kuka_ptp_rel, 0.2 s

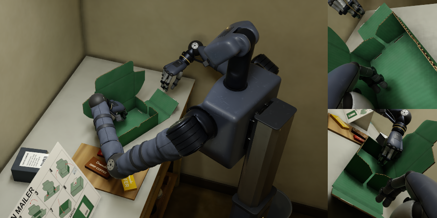R joints 22 37 -10 82 94 -84 -74, 513 -250 83, 6 34 -94, 17 92 35, 29, tips 15 25 124, 23 69 125, 6 70 125, -10 40 65, -21 39 59. L joints 39 18 -38 79 64 -76 -62, 562 56 46, 13 -1 -99, 1 100 -1, 50, tips 15 -15 125, 24 -80 126, 6 -80 125, -10 -40 66, -22 -38 59. Torso joints 779. Base. Camera -499 1075 1486, 45 -58 -68, -76 -64 4

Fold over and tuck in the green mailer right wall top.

R: PTP_REL {A1 1.37, A2 -0.60, A3 -0.39, A4 -4.60, A5 1.75, A6 -2.55, A7 -4.97}
R: GRIP(24.9)
R: SET_thumb({thumb_x 0.6, thumb_y 3.1, thumb_z -0.5})
R: SET_index({index_x 0.0, index_y -0.7, index_z -0.1})
R: SET_middle({middle_x -0.2, middle_y -2.5, middle_z -0.1})
L: PTP_REL {A1 -0.53, A2 -0.62, A3 -0.35, A4 -2.21, A5 -0.21, A6 1.57, A7 -1.77}
L: GRIP(58.9)
